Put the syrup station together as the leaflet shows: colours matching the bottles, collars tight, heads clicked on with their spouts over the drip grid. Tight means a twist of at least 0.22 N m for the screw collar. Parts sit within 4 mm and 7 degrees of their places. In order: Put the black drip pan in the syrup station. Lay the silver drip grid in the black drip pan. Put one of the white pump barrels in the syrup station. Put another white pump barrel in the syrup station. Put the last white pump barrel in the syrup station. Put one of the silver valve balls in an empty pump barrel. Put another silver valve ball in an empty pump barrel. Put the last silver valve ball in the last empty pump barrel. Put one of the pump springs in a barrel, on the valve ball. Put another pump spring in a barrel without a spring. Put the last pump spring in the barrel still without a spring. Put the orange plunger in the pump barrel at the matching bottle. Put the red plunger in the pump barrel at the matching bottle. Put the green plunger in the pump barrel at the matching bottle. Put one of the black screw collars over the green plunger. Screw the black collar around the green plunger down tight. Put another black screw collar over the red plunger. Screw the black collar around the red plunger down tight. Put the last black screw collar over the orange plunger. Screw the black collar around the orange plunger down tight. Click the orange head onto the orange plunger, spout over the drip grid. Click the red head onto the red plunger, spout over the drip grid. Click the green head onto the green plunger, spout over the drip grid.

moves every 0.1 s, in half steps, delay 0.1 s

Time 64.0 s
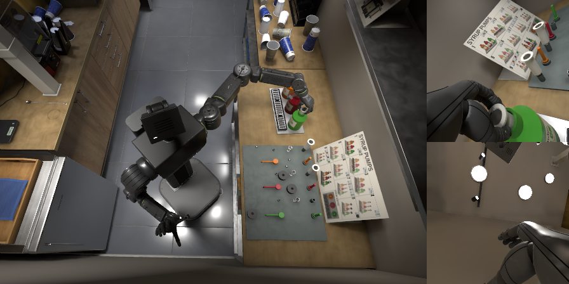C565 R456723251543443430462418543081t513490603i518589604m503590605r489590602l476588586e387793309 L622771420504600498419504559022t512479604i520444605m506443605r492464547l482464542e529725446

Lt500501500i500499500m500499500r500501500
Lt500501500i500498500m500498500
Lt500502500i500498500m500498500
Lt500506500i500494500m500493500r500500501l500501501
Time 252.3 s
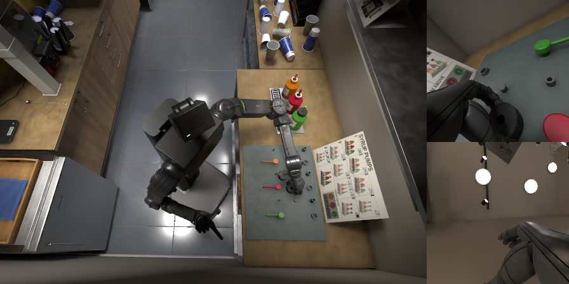C565 R496723255555443439455418535081t513490603i518589604m503590605r489590602l476588586e417793300 L603809316494600496441499581050t513495605i520433606m505432605r492466555l482467550e574747408

Lt501484499i499505499m500508498r500500497l501500498
Lt501480498i499508499m500509498
L498494500t501482498
L498488500t501481498i499511499m500510498r500500498l501500498
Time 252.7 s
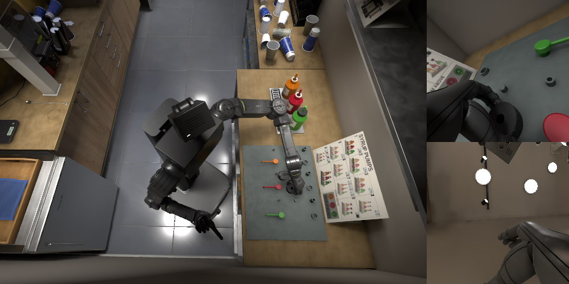C565 R496723255555443439455418535081t513490603i518589604m503590605r489590602l476588586e417793300 L603809316494600496441499581047t513492605i520433605m505433605r492466553l482467548e574747408

L498476500t501482498r500500498
L498462500r500500498l500500498
L498454502i499510499r500500498l500500498
L498456502
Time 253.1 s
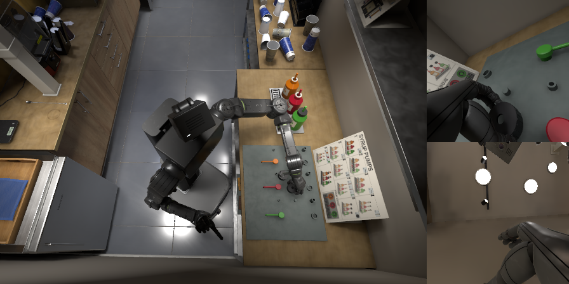C565 R496723255555443439455418535081t513490603i518589604m503590605r489590602l476588586e417793300 L603805316494600496441500581046t513493605i520434605m505434605r492467551l483467546e574745408

L498466502r499500498l500500498
hold
hold
L498496500
